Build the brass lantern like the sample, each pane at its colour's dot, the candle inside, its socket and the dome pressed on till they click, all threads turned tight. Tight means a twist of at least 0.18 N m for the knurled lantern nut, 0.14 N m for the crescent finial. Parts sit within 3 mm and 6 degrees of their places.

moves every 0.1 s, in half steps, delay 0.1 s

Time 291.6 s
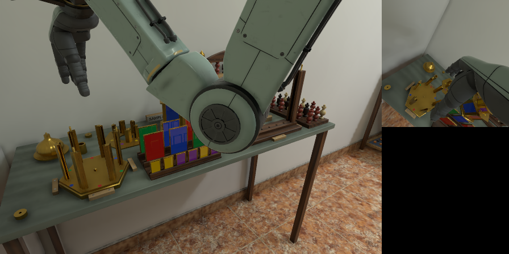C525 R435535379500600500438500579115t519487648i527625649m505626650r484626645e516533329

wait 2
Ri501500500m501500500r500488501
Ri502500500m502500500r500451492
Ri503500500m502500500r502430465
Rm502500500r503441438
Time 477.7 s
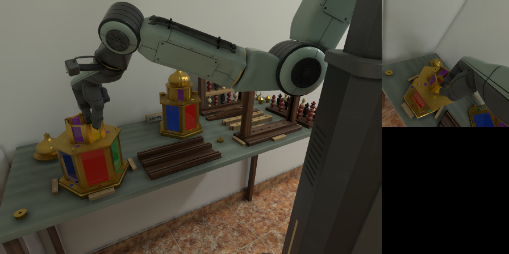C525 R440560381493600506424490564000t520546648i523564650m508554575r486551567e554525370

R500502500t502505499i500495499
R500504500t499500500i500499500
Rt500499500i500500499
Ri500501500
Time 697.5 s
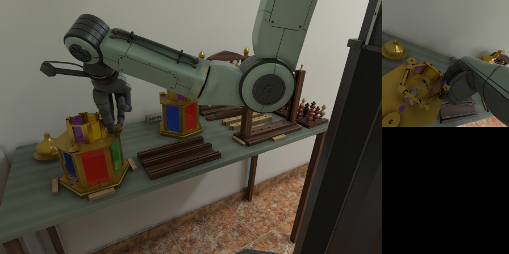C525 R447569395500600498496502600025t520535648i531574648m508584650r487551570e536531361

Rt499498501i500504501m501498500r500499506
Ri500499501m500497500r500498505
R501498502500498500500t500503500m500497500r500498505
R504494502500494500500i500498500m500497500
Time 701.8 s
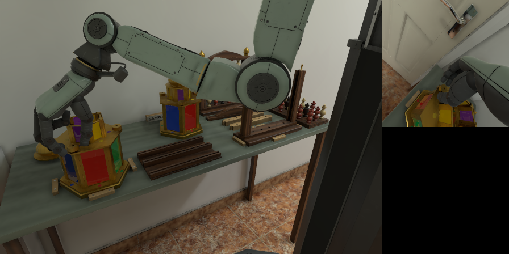C525 R431568367495599512419504442030t520531649i531580650m508581650r487548580e536531364

R500506500500498500500
R500504500
hold
hold
R500502500t500501500
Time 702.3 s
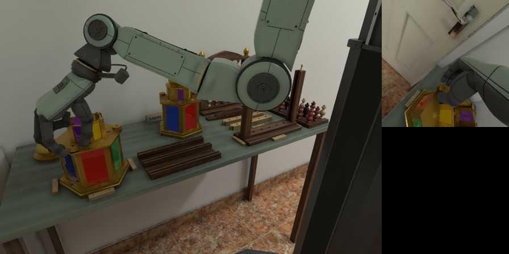C525 R431569367495599513420504441030t519531649i531580650m508581650r487548580e536531364

R500500500t500502500i500498500m500499500
Rt500505500i500495500m500495500
Rt500505500i500495500
Rt500505500i500494500m500495500
R500500500t500505500i500494500m500495500
R500500500t500501500i500494500m500495500
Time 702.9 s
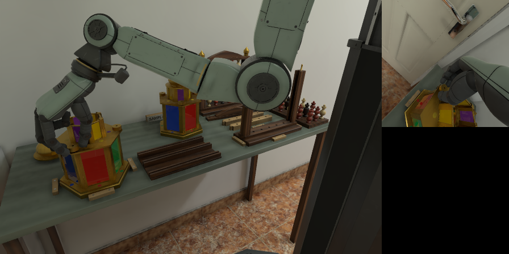C525 R431568367495599513420504441021t519535649i531575650m508576650r487548580e536531364

Ri500494500m499500500
Rt501509497i499496498m500496498
Rt502524492i498491496m499490495r500501497
Rt503530490i497488495m499487495r500500496
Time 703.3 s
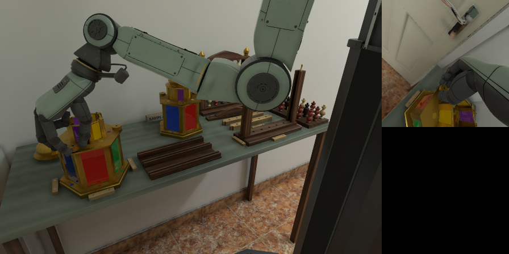C525 R431568367495599513420504441017t519536649i531570651m508574650r487548580e536531364

Rt503528491m499487495
Rt502526491r500500497
Rm500487494r500500497
Rr500500497
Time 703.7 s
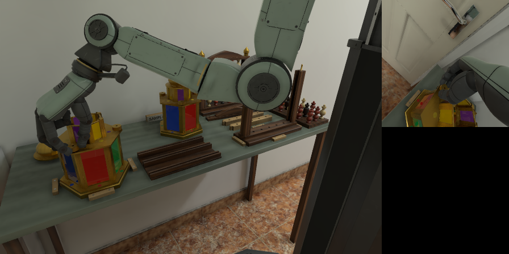C525 R431568367495599513420503441014t520538649i530570650m508573650r487548576e537531364

Rt502528490i498487495r500501497
R498500501500504500500r500501497
R498500501500508500500r500501497
R499500498500508500500t503531488i497485494m499485493r500501497
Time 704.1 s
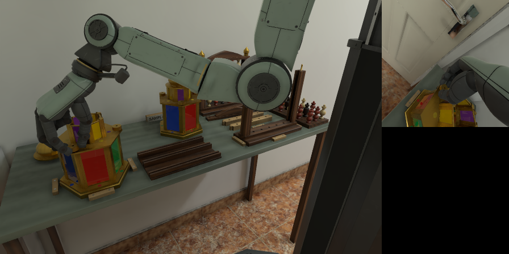C525 R431568367495599513419503442014t520538649i531570650m508573650r487549571e537531363

R497500499500508500500
R498500501500508500500t504532487r500501498
R498500501500508500500t504534486i497485494m499483492r500502499
R498500501500508500500t504536484i497483493m499482491
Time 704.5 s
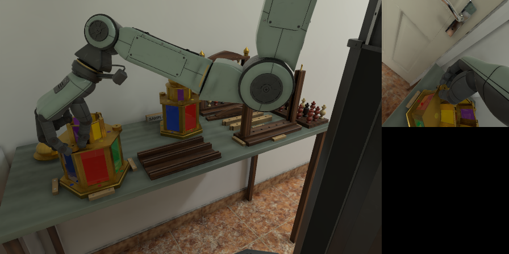C525 R431568367496599513415503447014t519538649i531570650m508573650r487550568e538531363

R498500501500508500500
R498500501500508500500
R497500499500508500500
R497500499500508500500
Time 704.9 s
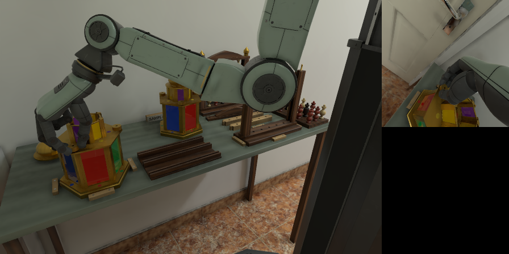C525 R431569367497599513412503452014t519539648i531569649m509574650r487552568e539531363

R498498501500510500500
R500498500502508499500
R497500499502508499500
R498500501500508500500
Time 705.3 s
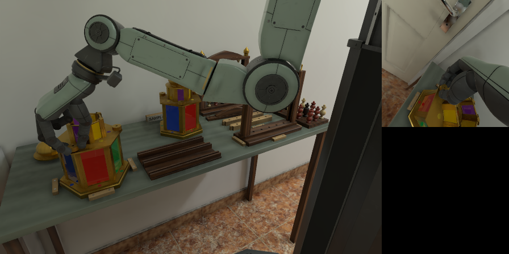C525 R431568367498599513410504458014t519538648i531569649m509574650r487552568e539531362

R500498500500508500500
R498500501500508500500
R498500501500508500500
R498498501500508500500t506537485i496485494
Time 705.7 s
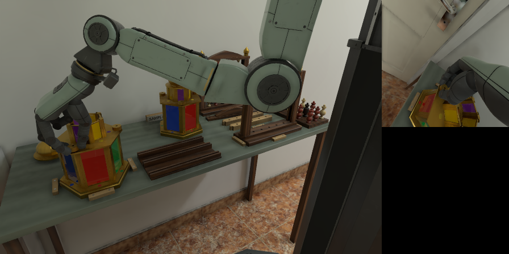C525 R431569367499599513407504463014t519538648i531569649m509573649r487552568e540531362

R498498501500508500500
R498500501500508500500
R498500501500508500500
R498498501500508500500
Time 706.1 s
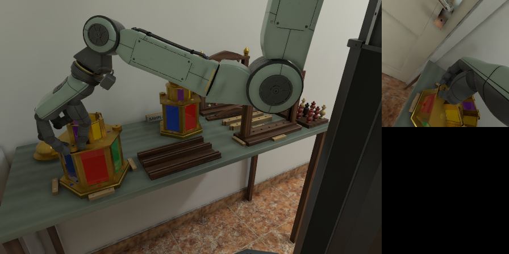C525 R431569367499599513405504469014t519538648i530569650m509573649r487552568e541531362

R498500501500510500500
R498500501500510500500
R498500501500508500500
R498500501502508499500
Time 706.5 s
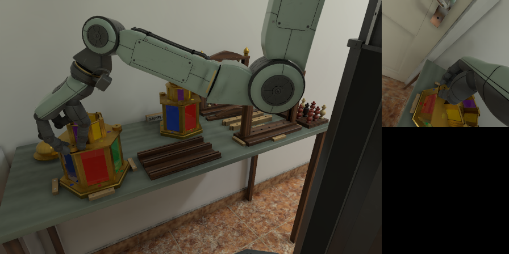C525 R431569367500599513403504476014t519538648i530570650m509573649r487552568e541531362

R498500501502508499500
R498500501500508500500
R498500501501508502500
R498500501501508502500
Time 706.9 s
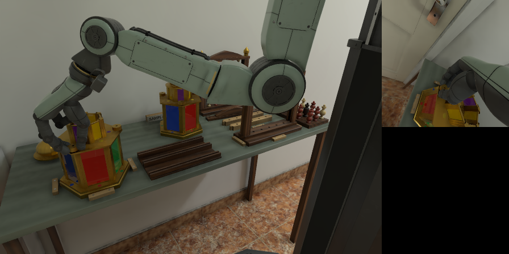C525 R431569367502599513402504481014t519538648i530570650m509573649r487552568e541531362

R498500501500508500500
R498500501500508500500
R498500501500508500500
R498500501500510500500
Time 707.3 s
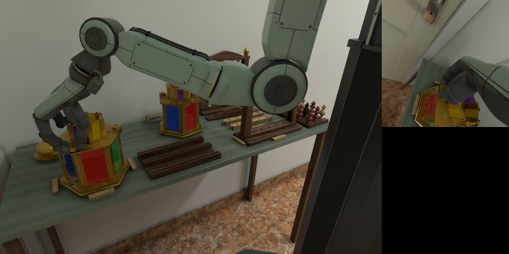C525 R431569367502599513401503487014t519538648i530569650m509573649r487552568e542531361

R498500501500510500500
R498500501500508500500
R498500501500508500500
R498500501500508500500
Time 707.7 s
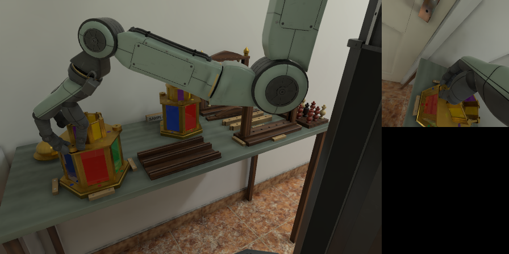C525 R431569367502599513400503494014t518538648i530569650m509573649r487552568e542531361

R498500501500508500500
hold
hold
hold
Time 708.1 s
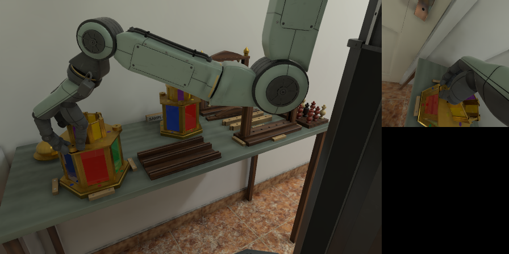C525 R431569367503599513400503498014t517538648i530568649m509574649r487552568e542531361

Rt504520494i499493497m499490496
Rt500501500i500499500m500499500
Rt500499500i500501500m500501500
hold
R501500502t500501500i500501500m500501500
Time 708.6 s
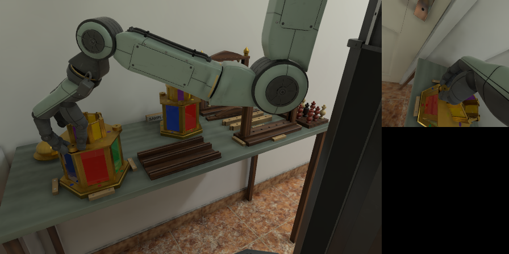C525 R430568367503599513400503499019t517535649i530570650m509575650r487552568e542531361

Rt500500499i500501500m500501500
Rt500497499i499506500m500505500r500500501
Rt501496499i500509500m500506500r500498505
Rt502497500i500509500m499504500r500497508
Rt502500500i501504500m499500500r500497508
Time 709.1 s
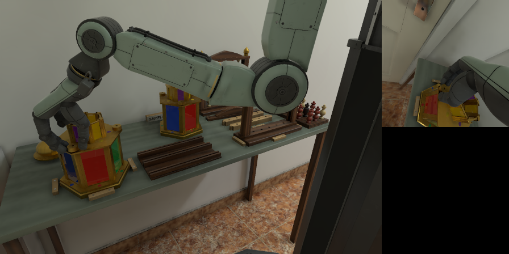C525 R430568367503599513400503499028t518532648i530577650m509580650r487551571e542531361

Rr500499506
hold
Ri500499500r500500502
hold
hold
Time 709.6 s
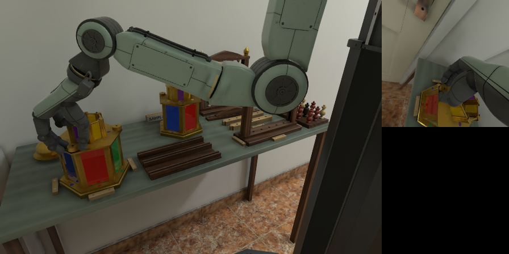C525 R430568367503599513400503499028t519532648i530579650m508579650r487549579e542531361

Rr500500501
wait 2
R500498500500488500500
R503498501500472500500
R503498501500468500500
R503498501500468500500
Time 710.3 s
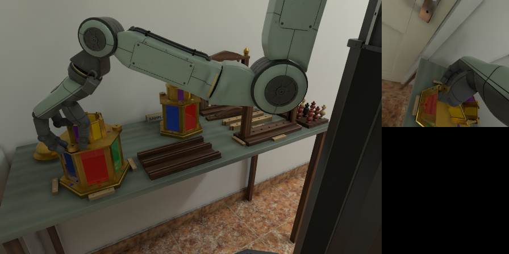C525 R431568367502599513401503488028t519532648i530579650m508579650r487549580e542531361

R501498502500468500500
R500500500500468500500
R500500500500468500500
R501500502500468500500
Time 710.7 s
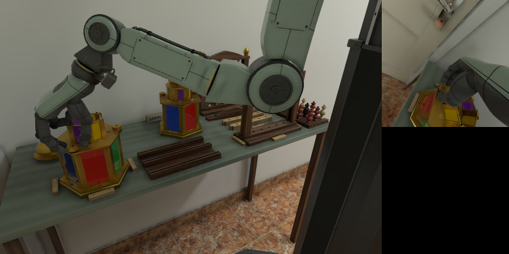C525 R431568367498599513407503464028t519532648i530579650m508579650r487549580e541531362

R501502502500468500500
R503504501499470498500
R501500502499482498500
R500500500500494500500
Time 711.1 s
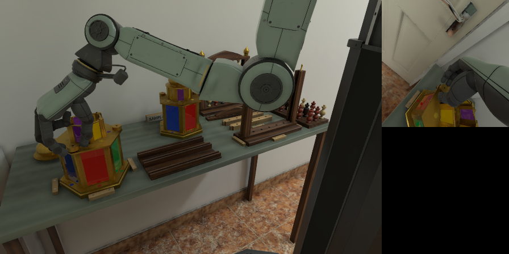C525 R431568367495599513418503443028t519532648i530579650m508579650r487549580e537531363

hold
Ri500499500m500498500
Rt500503500i500496500m500495500
hold
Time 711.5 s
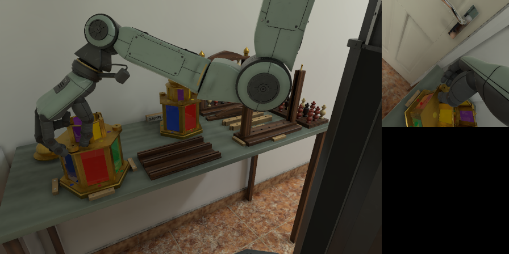C525 R431568367495599513420503440027t519532648i530579650m508579650r487549580e537531364

Rt500503500i500496500m500495500
Rt500503501i500496500m500495500
Ri500496501m500500499
Rt500499500i500496500m500501499
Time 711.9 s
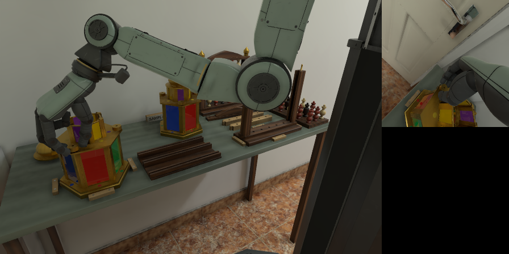C525 R431568367495599513420503441019t519535648i531574650m508574650r487549580e537531364

Rt500502500i500499500m500498500
R500500500t501515496i499494498m500491498r500500498
Rt503526491i498488495m499486495r500500496
Rt503528490i498487495m499486494
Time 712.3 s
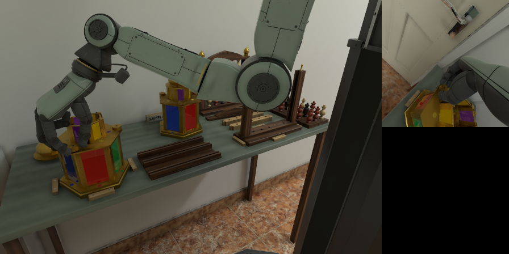C525 R431568367495599513420503441017t519537649i531572650m508574650r487549579e537531364

Ri498487495r500500496
Rm500486494r500500497
Rr500500497
Rr500501497
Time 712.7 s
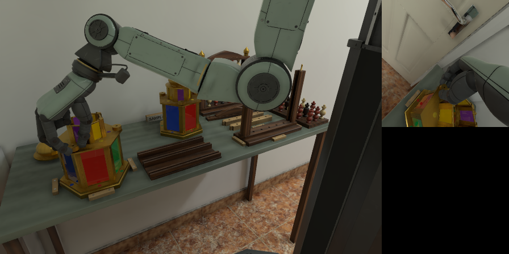C525 R431568367495599512420503441014t519538648i531570650m508573650r487549574e537531364

R500500500500504500500
R500500500500506500500r500501497
R499500498500508500500
R499500498500508500500r500501497
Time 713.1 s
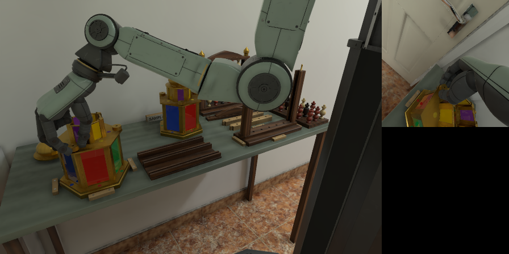C525 R431568368495599513418503442014t519538648i531570650m509573650r487550571e537531363

R500500500500508500500t504529489m499485493
R500500500500508500500t505532488i497486495m498483492r500501498
R499500498500510500500t506536485i496484494m498481491
R499500498500510500500t506537484
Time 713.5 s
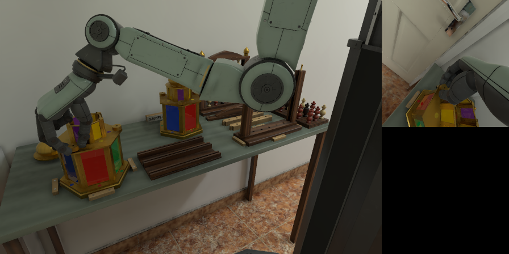C525 R431568367496599513415503448014t518538648i531570649m508573650r487551568e538531363

R498498501500508500500t507537484
R498498501500508500500
R498500501502508499500
R498500501502508499500
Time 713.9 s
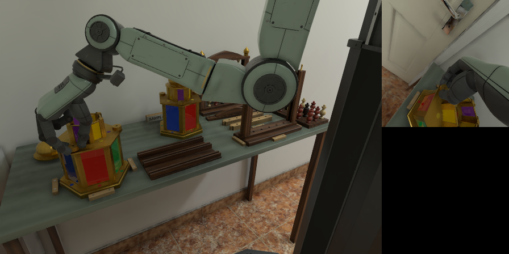C525 R431568367497599513412503453013t518539648i530570650m507572650r487551567e539531363

R498500501500508500500i498483493
R498500501500510500500
R497500499500510500500
R499500498500508500500
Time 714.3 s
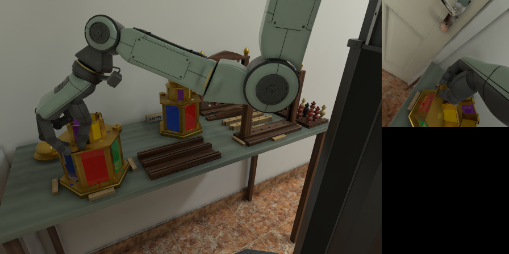C525 R431568367498599513409504459013t519539648i532569650m507572650r487551567e540531362

R499500498500508500500
R497500499500508500500
R497498499500508500500
R497498499502508499500
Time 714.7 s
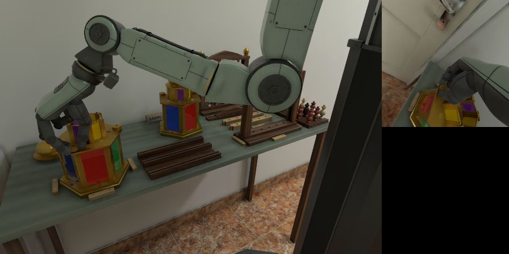C525 R431569367499599513407503465012t518539648i532569649m507572650r487551567e540531362

R497500499500508500500
R497500499500508500500
R497498499500510500500
R497498499500510500500
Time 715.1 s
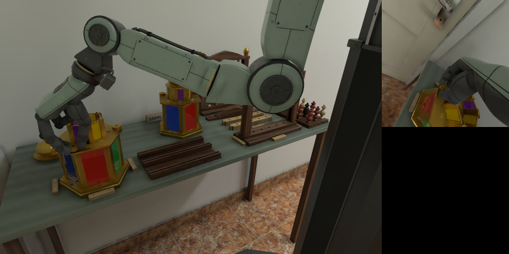C525 R431569367500599513405504470012t518539648i532569649m507572650r487551567e541531362

R497500499500508500500
R497500499501508502500
R497498499500508500500
R497498499500508500500
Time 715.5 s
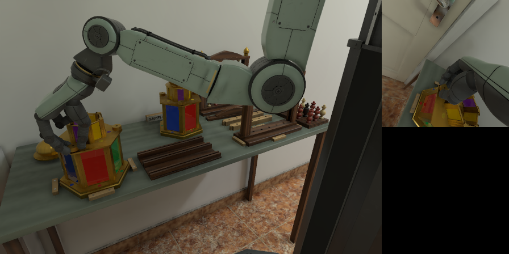C525 R431569367500599513403503477012t518539648i532569649m507572650r487551567e542531362

R497500499500508500500t508537484m500481490
R497500499500510500500
R497500499500510500500
R499500498500508500500
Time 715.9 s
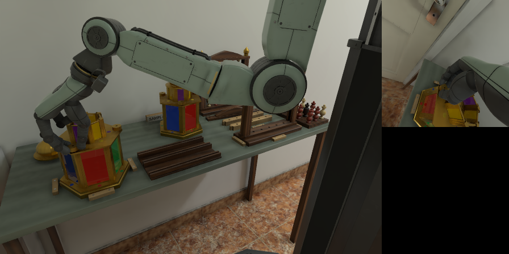C525 R431568367501599513402503483013t518538648i532569649m509572650r487551567e542531361

R499500498502508499500
R499500498502508499500
R499500498500508500500
R499500498500510500500
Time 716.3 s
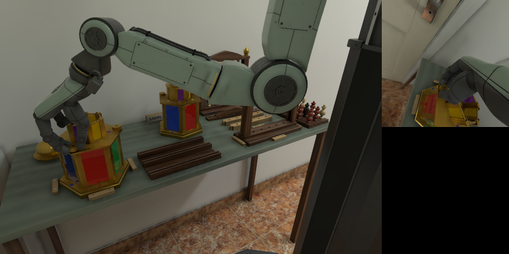C525 R431568367502599513401504489013t518538648i532569649m509572650r487551567e542531361

R499500498500510500500
R499500498500508500500
R499500498500508500500
R497500499500508500500
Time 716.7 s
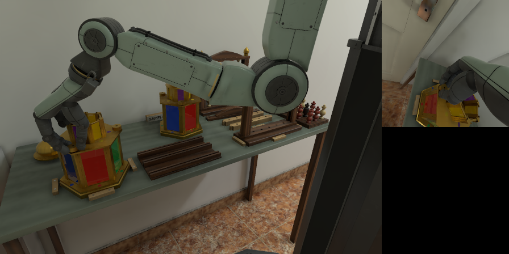C525 R431568367503599513400503495013t518538648i532569649m509572650r487551567e542531361

R497500499500506500500
Rt510538484i495485494
hold
hold
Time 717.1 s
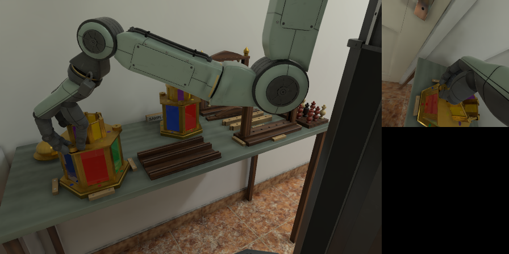C525 R431568367503599513400503499013t517538648i532569649m509572650r487551567e542531361

Rt505520494i498492497m499490495
Rt500501500i501499500m500499500
Rt501500500i501500500m500501500
R500500500t501500500i501501500
Rm500501500
Rt501500500i500502500m500501500
